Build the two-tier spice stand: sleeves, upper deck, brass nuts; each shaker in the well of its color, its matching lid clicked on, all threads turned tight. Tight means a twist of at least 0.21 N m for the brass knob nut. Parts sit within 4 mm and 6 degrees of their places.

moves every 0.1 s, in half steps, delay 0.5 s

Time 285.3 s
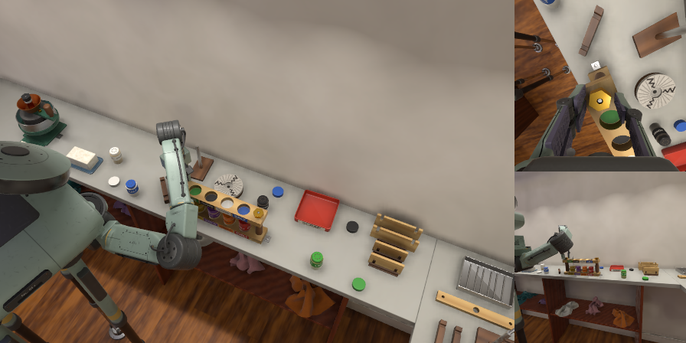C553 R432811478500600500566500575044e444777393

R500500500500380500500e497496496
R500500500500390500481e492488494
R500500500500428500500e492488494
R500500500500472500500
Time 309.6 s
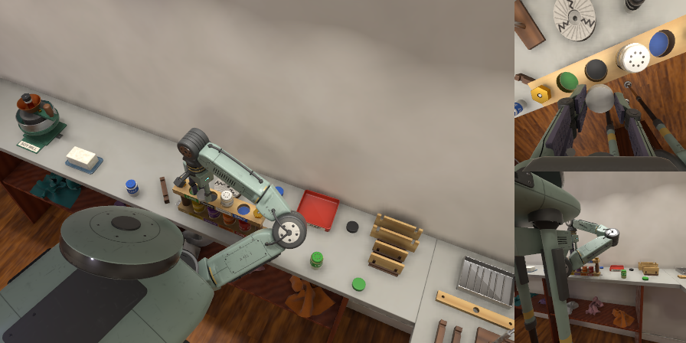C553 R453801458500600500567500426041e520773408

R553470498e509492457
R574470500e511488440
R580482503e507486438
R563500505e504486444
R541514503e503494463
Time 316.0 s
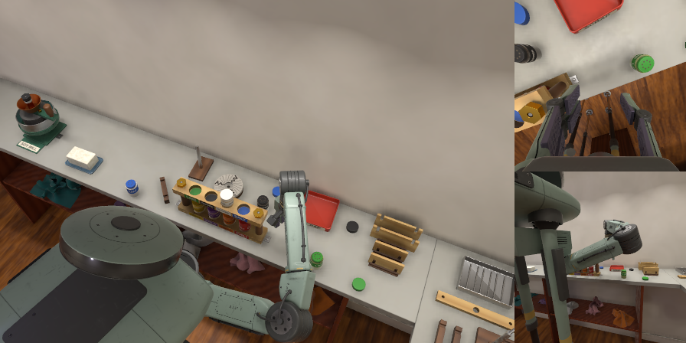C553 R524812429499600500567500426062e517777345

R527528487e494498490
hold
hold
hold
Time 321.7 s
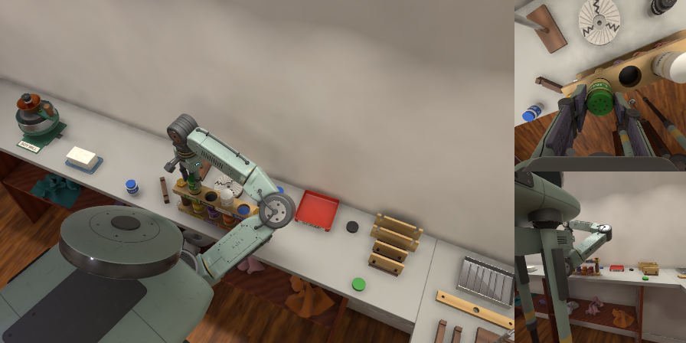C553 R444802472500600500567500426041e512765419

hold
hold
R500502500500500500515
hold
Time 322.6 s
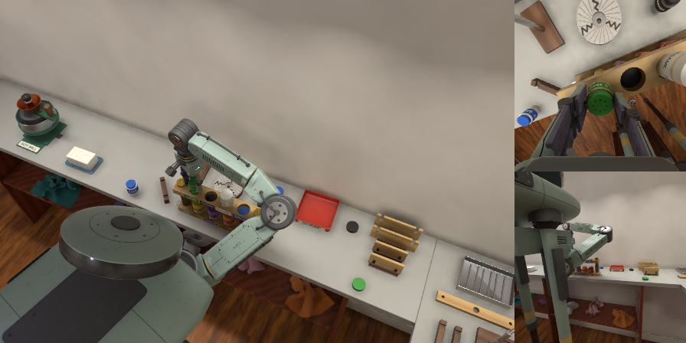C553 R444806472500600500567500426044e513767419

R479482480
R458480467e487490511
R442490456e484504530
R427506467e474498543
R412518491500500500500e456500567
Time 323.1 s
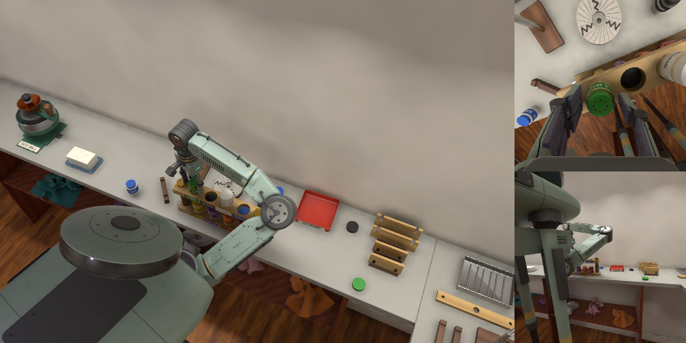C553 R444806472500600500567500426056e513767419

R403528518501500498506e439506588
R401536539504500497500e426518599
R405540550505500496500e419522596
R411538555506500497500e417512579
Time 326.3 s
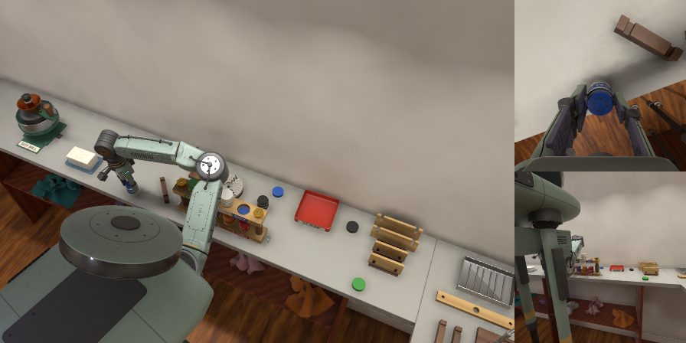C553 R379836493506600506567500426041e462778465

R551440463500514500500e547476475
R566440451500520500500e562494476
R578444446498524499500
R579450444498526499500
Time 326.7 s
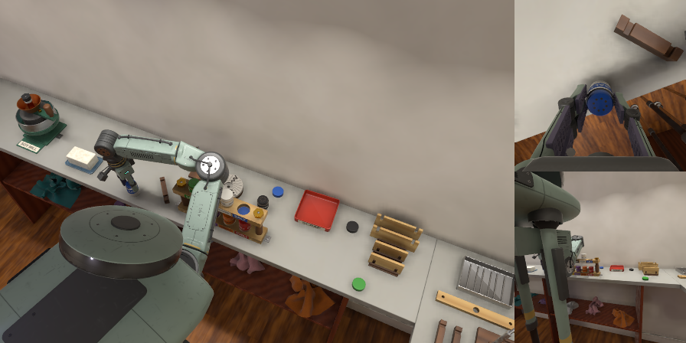C553 R379836493506600506567500426040e462778465

R580454440498528499500
R582458441498530499500
R582460441498530499500
R583460439498530499500e568476429
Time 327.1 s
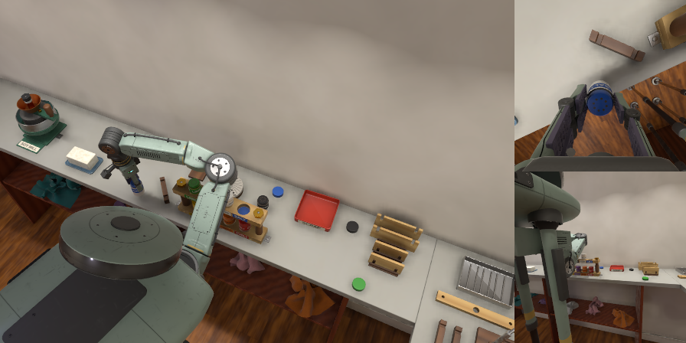C553 R391824485506600506558501418040e476773458

R583460439498530499500
R585460440498530499500e564474411
R587462441498530499500e563480404
R587462444498530499500
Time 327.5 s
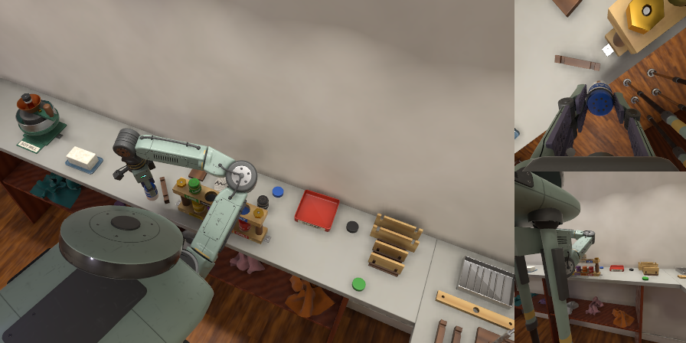C553 R406815474507600505543501410040e488770450

R588460447498528499500
R591460450498524499500e549502401
R591460455498520499500e539490385
R593460460498516499500e531490383
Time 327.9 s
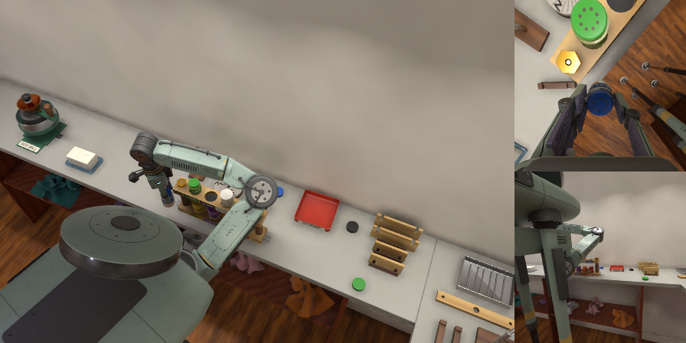C553 R423807462508600503522501403040e503765433

R596460471e522496392
R600460482e516504407
R601462500e512508434
R595468522e501498454
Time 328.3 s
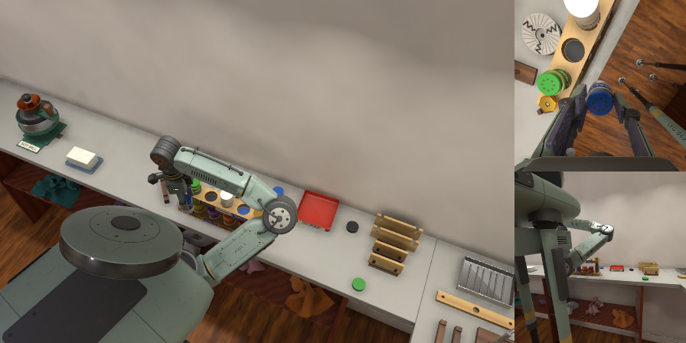C553 R442799450508600501503501400040e515765413

R590482535e497494467
R580498537e499500479
R560522531501500498500e507514490
R538542522
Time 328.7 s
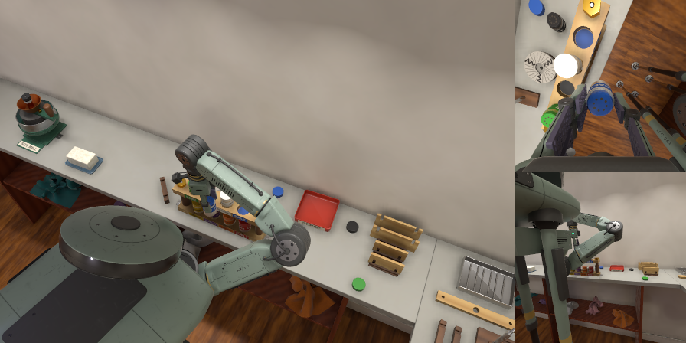C553 R465790444508600500496501400040e521766387

R519558512e511522488
R505558503e500502473
R500538500e495492475
R500512500
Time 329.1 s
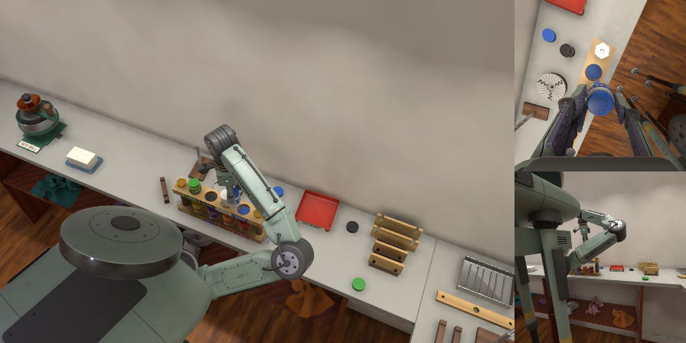C553 R481787449508600499496500400040e521765382

hold
hold
R500506500
R500514500
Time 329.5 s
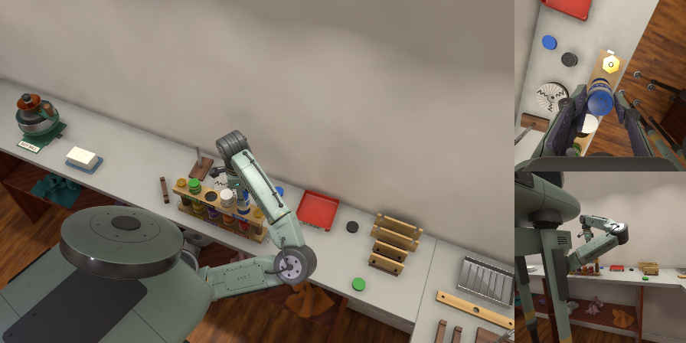C553 R486798452509600500495500400040e523768379

R500522500
R500526500
R500522500
R500516500
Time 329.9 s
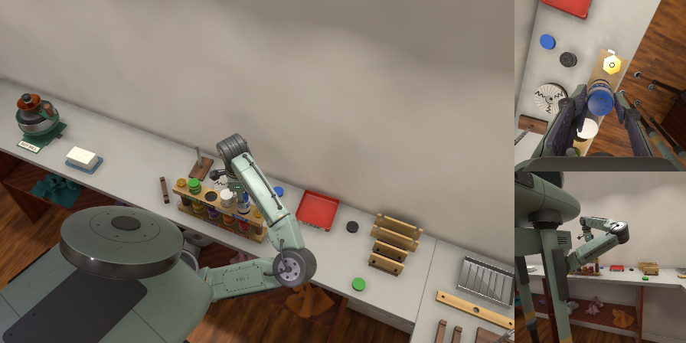C553 R486799452509600500496500400040e522768378

hold
hold
hold
R500500500500500500515
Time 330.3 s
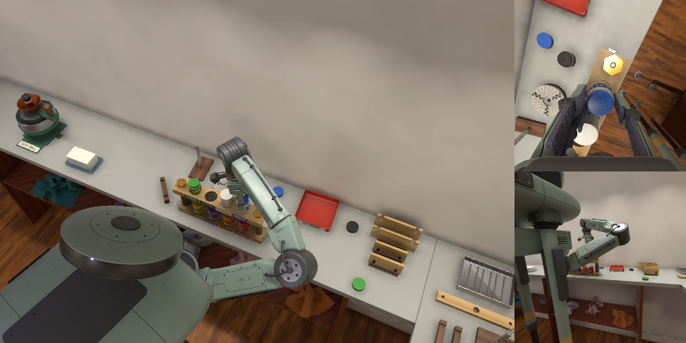C553 R486804452509600500496500400040e523770378

hold
hold
hold
hold
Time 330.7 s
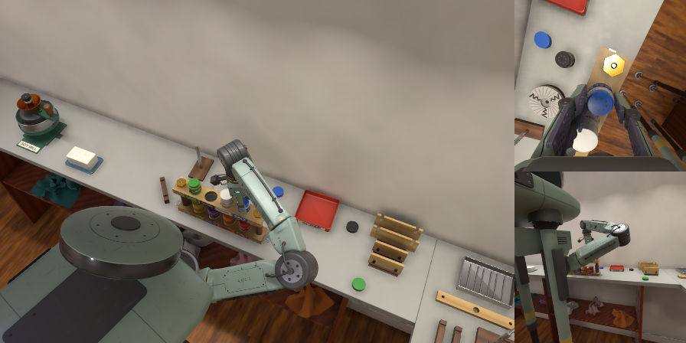C553 R486806452509600500495500400040e524771377

hold
R504486500
R509458500
R523446499
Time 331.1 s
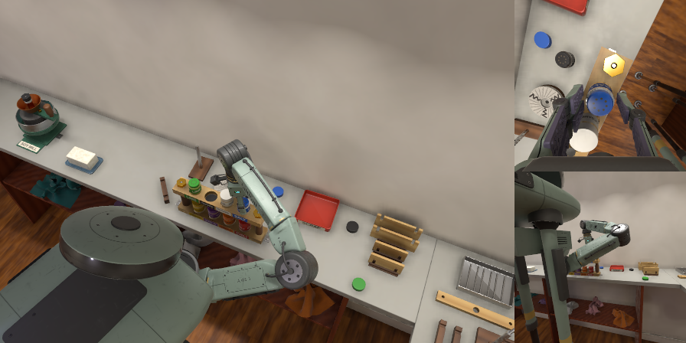C553 R486806452509600500495500400056e524771377

R542456497
R568478495e500502478
R588502491e496500455
R596524484e498510447
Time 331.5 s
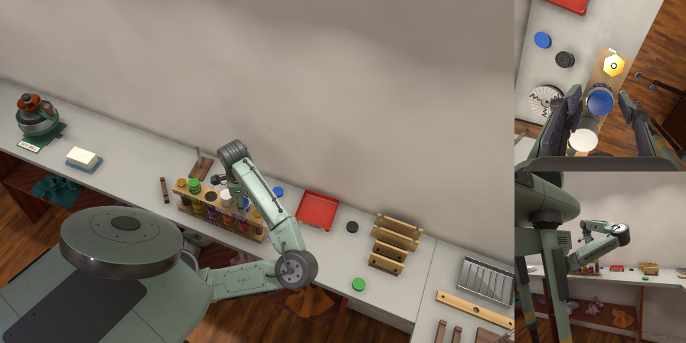C553 R486804452509600500496500400056e523770377

R599534474e502526445
R599540465499500502500e495518436
R594542456500500504500e494522434
R587540448500500504507e489518434
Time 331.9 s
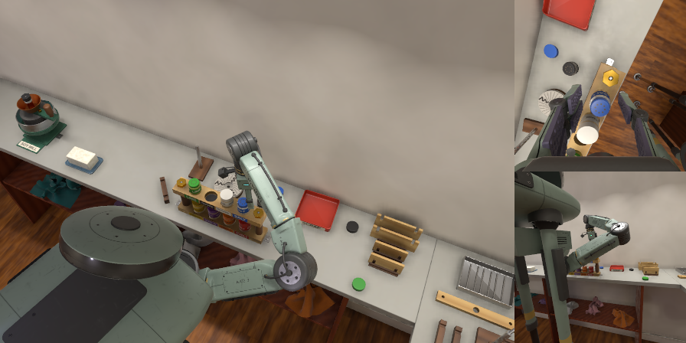C553 R495796452508600500496500400056e523769375

R587542446502500505500e486516436
R586542443501500507500e490524445
R584542442501500507500e493528453
R581544438500500504500e485514454
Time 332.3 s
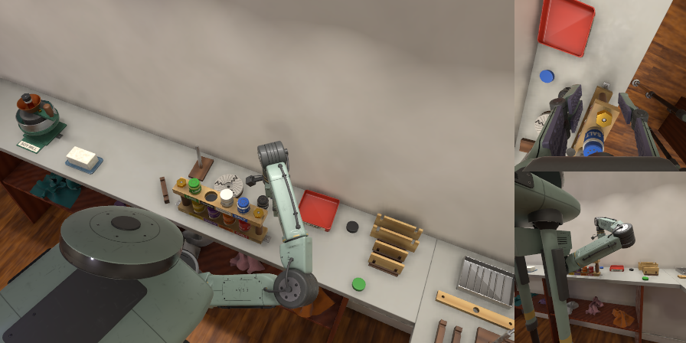C553 R515802447507600499495500400056e522772363

R579544437e484510458
R579540439e489518465
R579542439e494526472
R578544437e497530476
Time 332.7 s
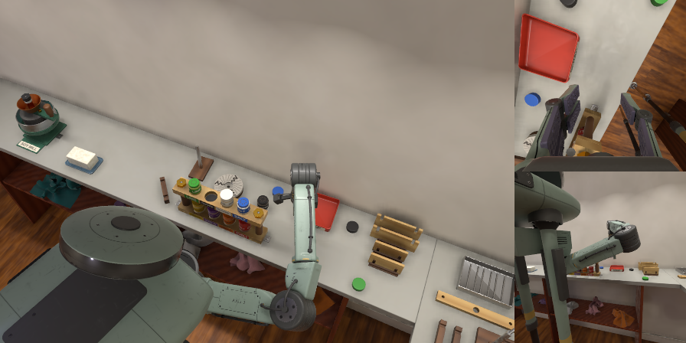C553 R534811436502600500495500400063e520777350

R578546437e498532479
R579546439e499530484
R578550441e501528489
R569552445
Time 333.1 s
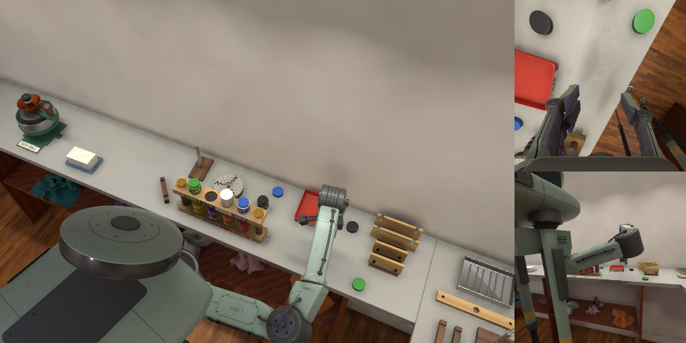C553 R551820423500600500496500400063e518781341

R553550458
R533536474
R514516491
R503502499
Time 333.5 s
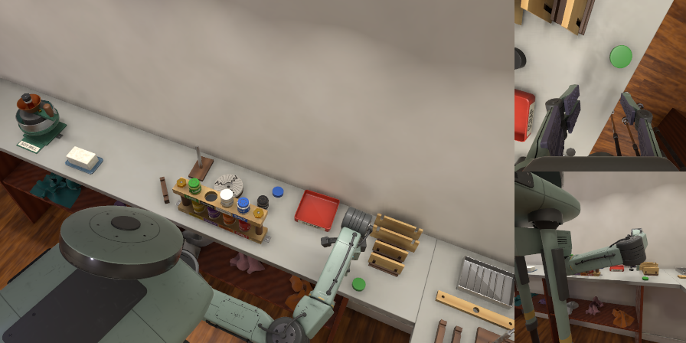C553 R570831408500600500496500400063e517789336

hold
R500500500
R499506502
R499516502
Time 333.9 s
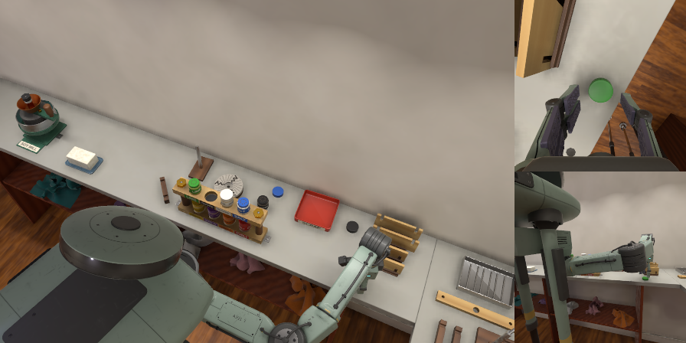C553 R580840400500600500495500400063e518794336

R499524502
R500522500
R500518500500500500482
R500510500
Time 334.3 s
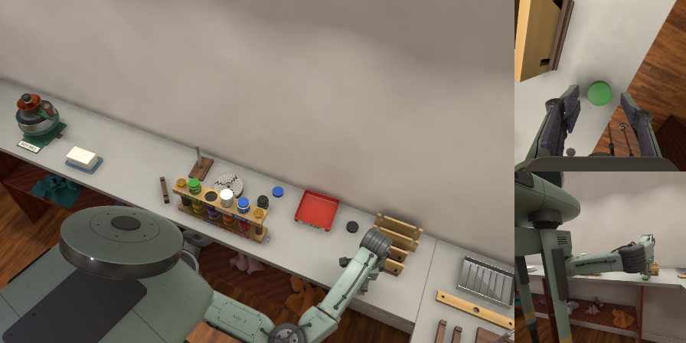C553 R580840400500600500495500400063e518794336

R500506500
hold
hold
R500500500500500500493
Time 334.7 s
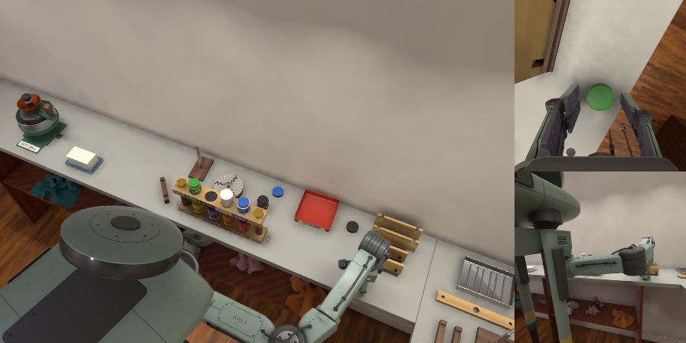C553 R580845400500600500495500400062e518797335

hold
hold
hold
R502500501500500500494
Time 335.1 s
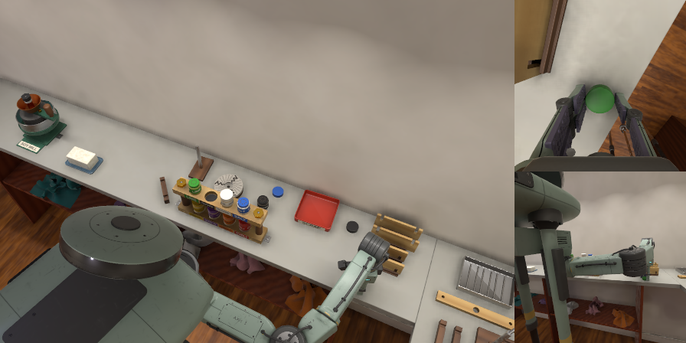C553 R580846400500600500495500400045e518797335

hold
R499500502
hold
hold
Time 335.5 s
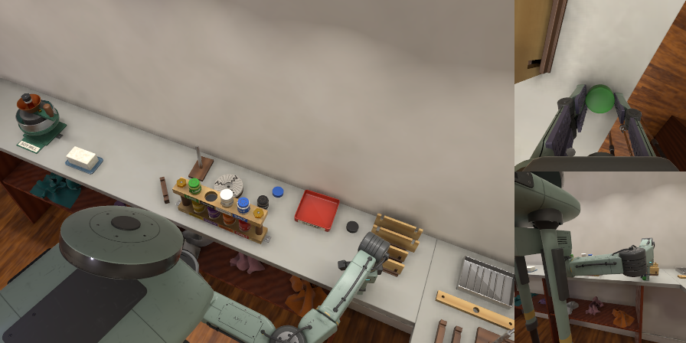C553 R580846400500600500495500400042e518797335

R481478510500498500500e496482498
R459454524500496500500e493470496
R438440533500492500500e491466495
R425438540499490502500e492468498
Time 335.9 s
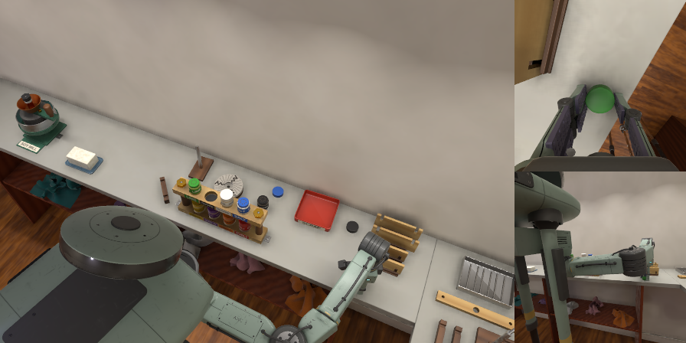C553 R580846400500600500496500400041e518797335

R419440544501490503500e494466503
R418442545501490503500
R418442545501488503500
R417440547499486502500
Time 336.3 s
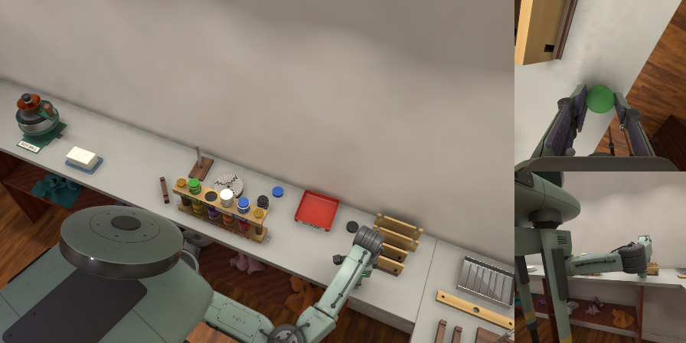C553 R574840404501600500498500400041e517794335

R415442546499486502500e499462520
R415444546501486503500e498460521
R415446546501486503500e501464525
R416448549501486503500e504466531
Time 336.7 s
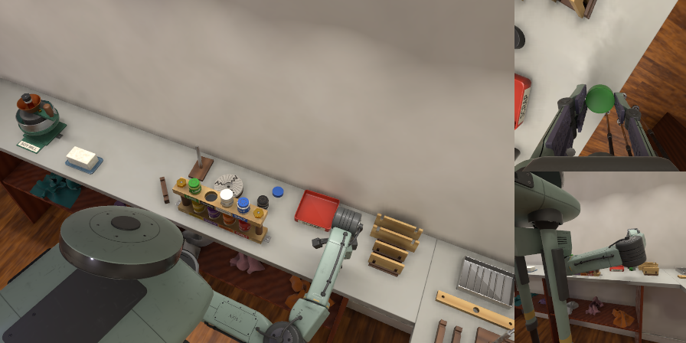C553 R557827412501600500505500400041e515787335

R414452548500486500500e504464536
R412456549500484500500e503464538
R412460549501484503500e503464542
R409462550501484503500
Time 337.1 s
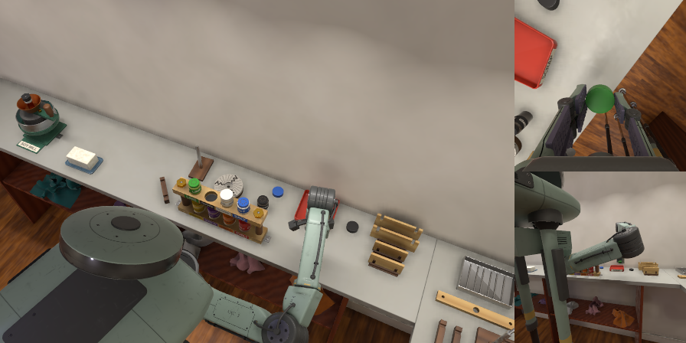C553 R537813423500600500517500401041e515778339

R406464551501486503500
R404468552500486500500
R406474551500486500500e509478565
R404478552501484503500e514488577
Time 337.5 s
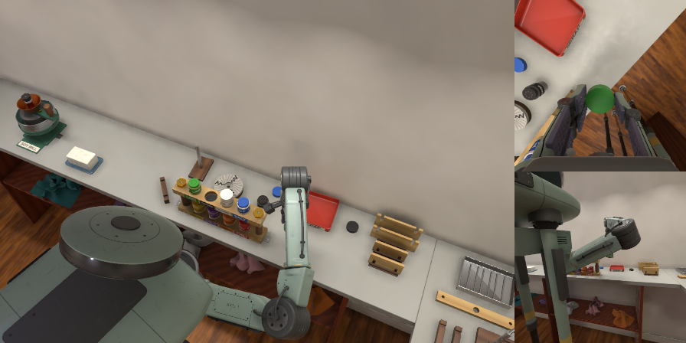C553 R521805432501600500526499403041e515772345

R405486550501486503500e520502587
R405490550500486500500e515500593
R402494551500486500500e510502602
R402496551501488503500e502500605
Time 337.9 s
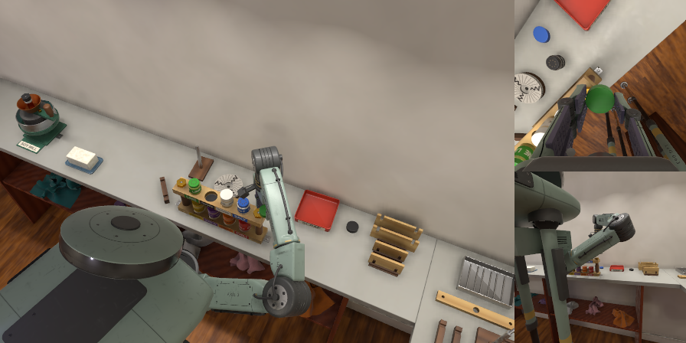C553 R501798443501600500536499407041e516764356

R403500549501488503500e496504608
R402502551502488501500e486502610
R404506552502490501500e478506612
R407506549502492501500e471508609
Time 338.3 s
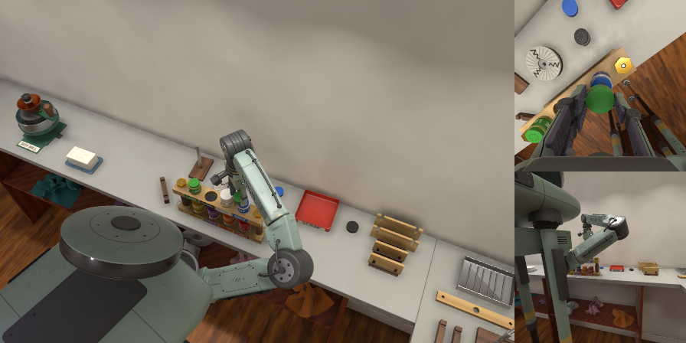C553 R481795453501600500546499411041e519762374

R418512541500494500500
R439516531502496501500
R466510518
R491504504
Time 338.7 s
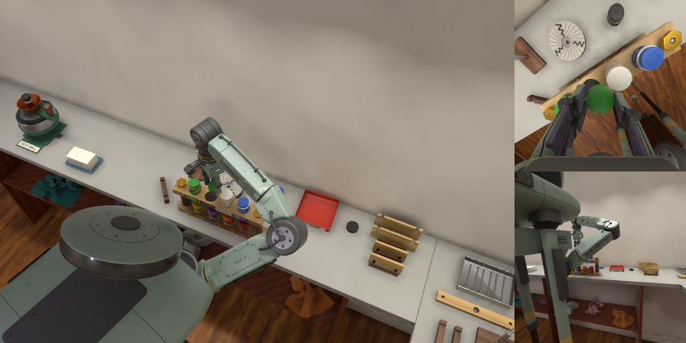C553 R460795464501600500554500416041e518762398

hold
hold
R500508500499500502500
R503516499
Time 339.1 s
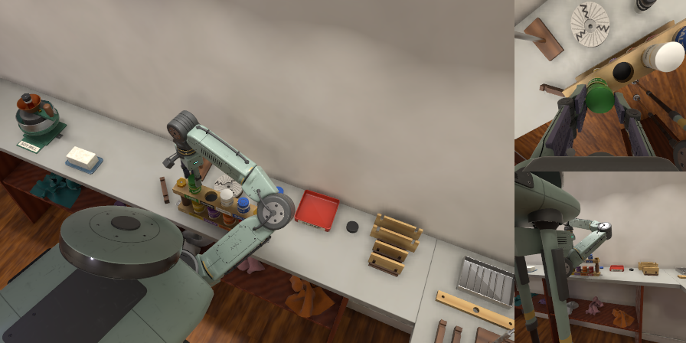C553 R444797472501600500557500418041e510762417

R503518499
R500518500
R500516500
R502512501
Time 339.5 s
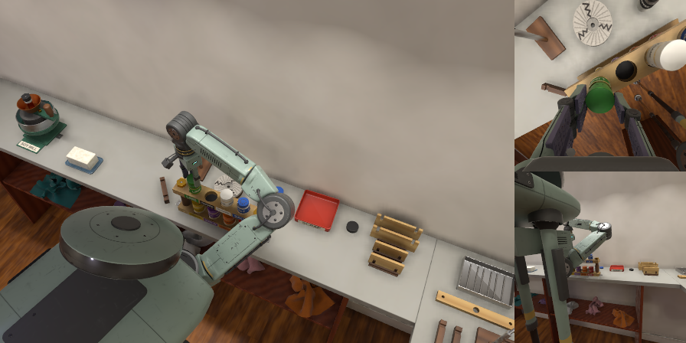C553 R444798472500600501557501418041e511762417

R502504501
R500504500
hold
hold
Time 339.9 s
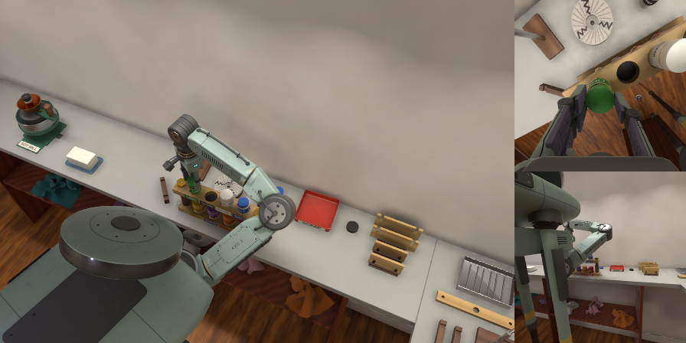C553 R444802472499600500557501418041e512764417

R500500500
hold
hold
hold
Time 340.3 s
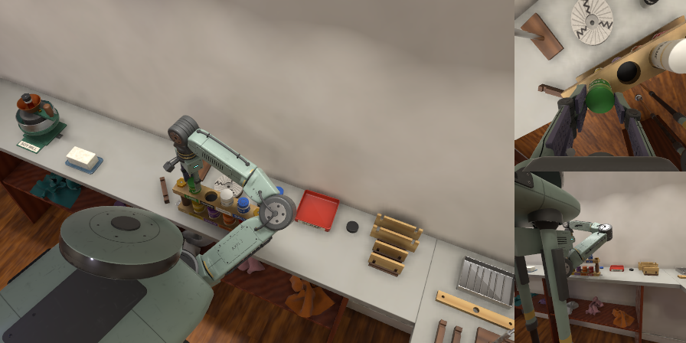C553 R444802472499600500557501418041e512764417

R500500500500500500513
hold
hold
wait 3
R502494501
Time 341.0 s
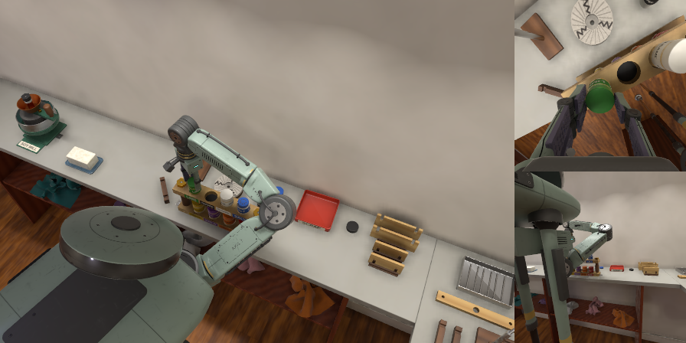C553 R444802472499600500557501418045e512764417

R502480501
R500472500500500500472
R498480499
hold
R499500502
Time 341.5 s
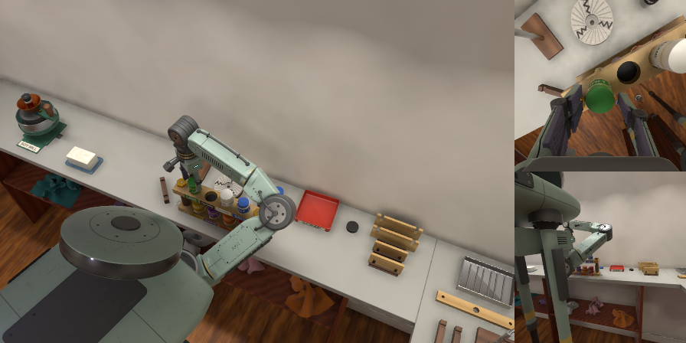C553 R444802472499600500557501418054e512764417

R499506502
R500516500
R498524499
R500524500
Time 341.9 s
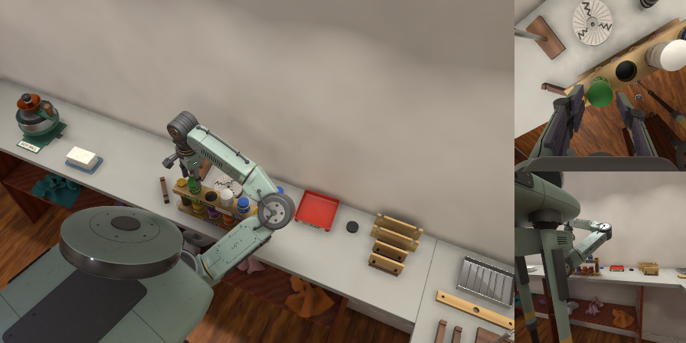C553 R444798472499600500557501418046e511763417

R500526500498500499500
R500528500
hold
hold
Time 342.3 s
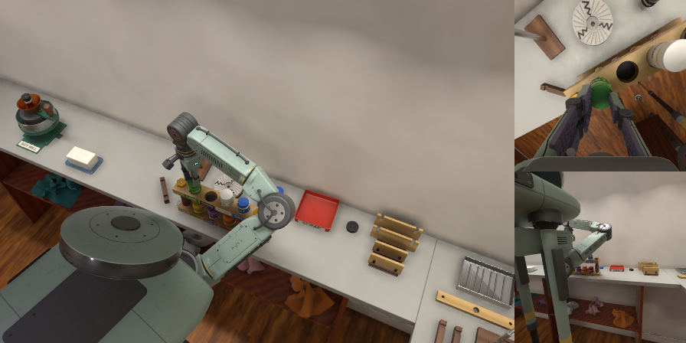C553 R444799472499600501557501418027e512763417

R500510500498500499503
R504494500
R518484505
R537478512
R563486521
